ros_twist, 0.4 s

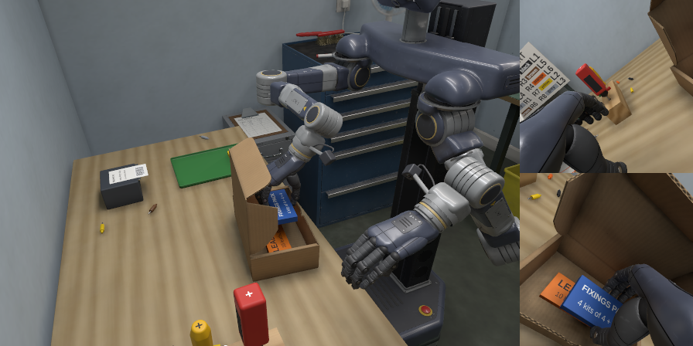R 480 139 901, -1 0 -100, 99 -11 0, 50, tips 14 15 124, 21 79 125, 4 79 125, -12 79 122, -27 76 109. L 433 450 952, 34 0 -94, -94 0 -34, 75, tips 15 -2 124, 21 -92 125, 4 -92 125, -12 -93 122, -27 -94 108. Base. Camera 751 837 1480, -25 -80 -54, -94 34 -6

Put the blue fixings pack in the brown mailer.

right_twist: {linear: {x: 0.053, y: 0.037, z: -0.151}, angular: {x: 0.00, y: 0.00, z: -0.03}}
right_gripper: {position: 0.035}
right_thumb: {thumb_x: 0.000, thumb_y: 0.000, thumb_z: 0.000}
right_index: {index_x: 0.000, index_y: 0.000, index_z: 0.000}
right_middle: {middle_x: 0.000, middle_y: 0.000, middle_z: 0.000}
right_ring: {ring_x: 0.000, ring_y: 0.000, ring_z: 0.000}
right_little: {little_x: 0.000, little_y: 0.000, little_z: 0.000}
left_twist: {linear: {x: 0.000, y: 0.000, z: 0.000}, angular: {x: 0.00, y: 0.00, z: 0.00}}
left_gripper: {position: 0.074}
left_thumb: {thumb_x: 0.000, thumb_y: 0.000, thumb_z: 0.000}
left_index: {index_x: 0.000, index_y: 0.000, index_z: 0.000}
left_middle: {middle_x: 0.000, middle_y: 0.000, middle_z: 0.000}
left_ring: {ring_x: 0.000, ring_y: 0.000, ring_z: 0.000}
left_little: {little_x: 0.000, little_y: 0.000, little_z: 0.000}
cmd_vel: {linear: {x: 0.000, y: 0.000}, angular: {z: 0.000}}
